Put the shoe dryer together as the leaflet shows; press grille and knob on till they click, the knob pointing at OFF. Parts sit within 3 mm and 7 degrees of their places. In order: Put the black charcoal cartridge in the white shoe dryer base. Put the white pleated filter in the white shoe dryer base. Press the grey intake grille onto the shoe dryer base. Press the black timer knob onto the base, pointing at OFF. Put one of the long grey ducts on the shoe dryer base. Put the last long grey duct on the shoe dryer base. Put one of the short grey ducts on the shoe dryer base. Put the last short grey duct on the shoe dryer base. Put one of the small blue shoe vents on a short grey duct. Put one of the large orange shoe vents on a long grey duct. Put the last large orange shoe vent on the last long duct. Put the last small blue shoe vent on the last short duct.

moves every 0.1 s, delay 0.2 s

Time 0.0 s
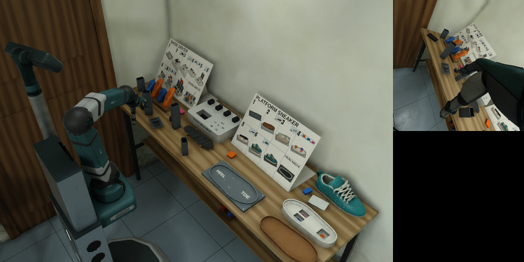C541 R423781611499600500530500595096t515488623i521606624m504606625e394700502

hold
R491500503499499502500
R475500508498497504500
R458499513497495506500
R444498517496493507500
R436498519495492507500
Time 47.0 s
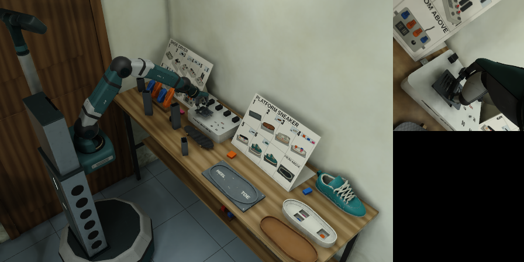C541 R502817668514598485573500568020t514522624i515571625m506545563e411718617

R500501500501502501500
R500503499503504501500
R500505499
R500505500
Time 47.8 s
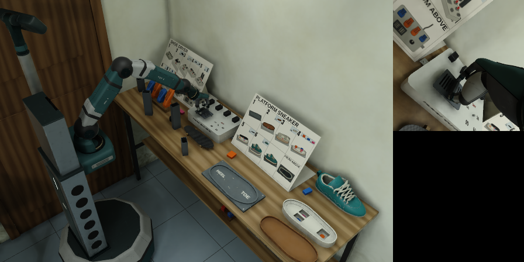C541 R502820668513598488575499566020t515522624i515571625m506545563e412719618

R500500500
hold
hold
R500502500
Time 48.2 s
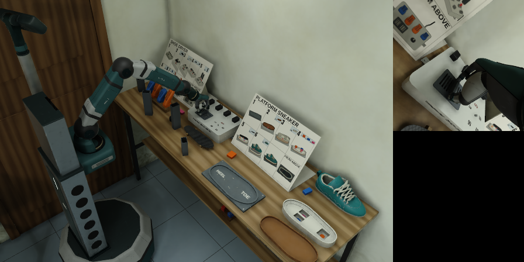C541 R502821668513598488575499566020t515522624i515571625m506545563e412719618

R500503500
R500505500
R500508500
R500511500
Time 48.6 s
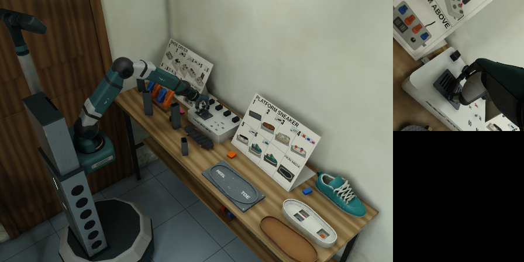C541 R502822668513598488575498566020t515522624i515571625m506545563e412720618

R500513500
R500514500
R500515500
hold
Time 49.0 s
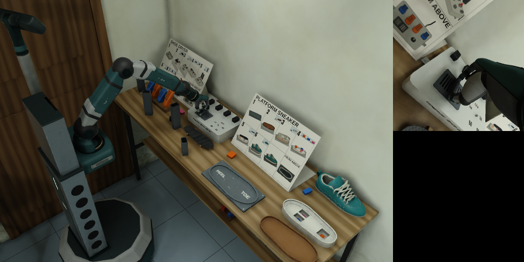C541 R502822668513598488575498566020t514522624i515571625m506545563e413720618

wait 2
R500509500
R500503500
R500500500
R500497500
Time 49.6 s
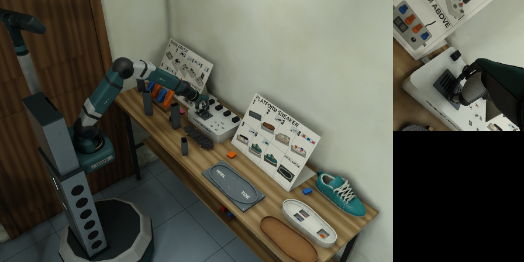C541 R502822668512598487575499566020t515522624i515571625m506545563e413720618

R500496500
R500496500
hold
hold
R500498500t501514497i502486497
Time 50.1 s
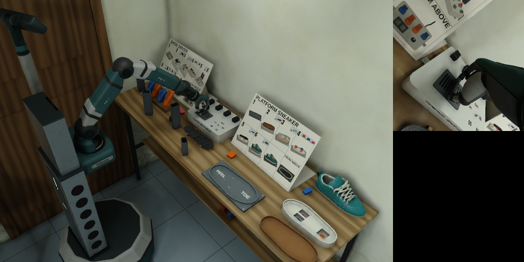C541 R502822668513598488575498566021t515521624i516571626m506545563e412719618

R500499500t500501500i500501500
Rt500498500i500502500
R500497500t500496500i500504500
R500487499t500492500i500509500m500499503
R497477501500499500500t501492500i500507500m500500506
R486476508498494499500t501496500m500499507
R471483516496489497500m500500506
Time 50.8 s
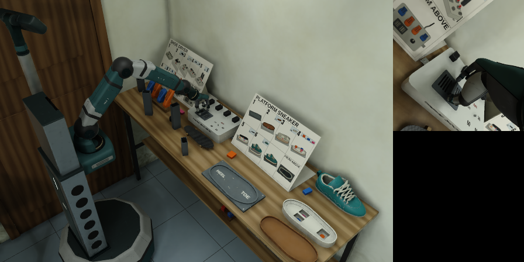C541 R502818668513598488575498566031t515515625i515578626m506544565e410717617

R457493526495483495500t500501500m500500505
R446502531494479493500
R439508527494478493500m500500502
R435511518495481494500
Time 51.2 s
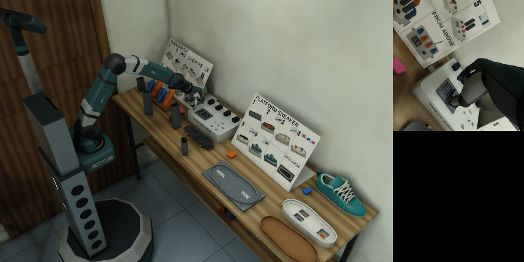C541 R489812675521597485562498579034t515513625i515580626m506544573e400712618

R435513505497485496500
R440515494498488497500
R454516488498493499500
R469514488499497500500
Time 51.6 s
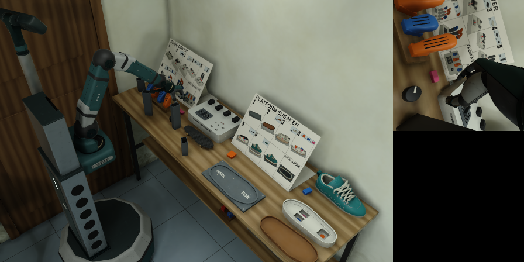C541 R465816680533593487540499592034t516513625i515580626m506544574e389706615

R485509493
R494504497
R499501500
hold
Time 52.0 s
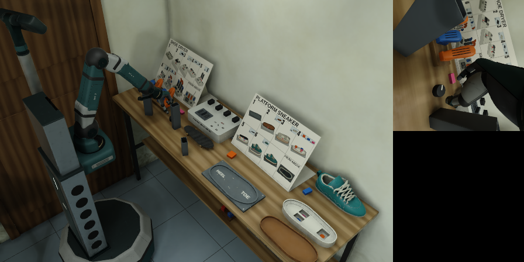C541 R454821676535593487535499594034t516513625i515580626m506544574e386705614

hold
hold
R502511499499499499500t500504500i500496500
R504522499t500515498i501486498m500500498
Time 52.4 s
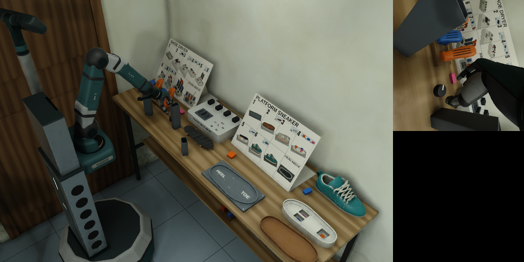C541 R454821676534593487535500594034t516513625i515580626m506544574e386705614

R505529498t500507499i500494499m499500500
R505528498500500499500t500497500i500503500m500500501
R504523498i499507501
R503517499
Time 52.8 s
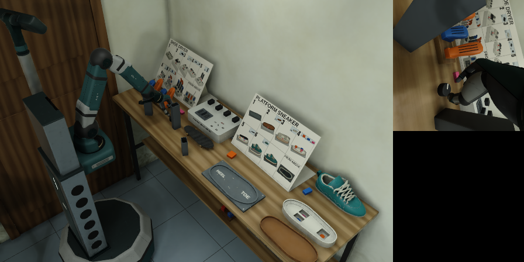C541 R455830675535593486535500594020t516522624i516572625m506544573e393709620

R502509499
hold
R500500500500500500500
hold
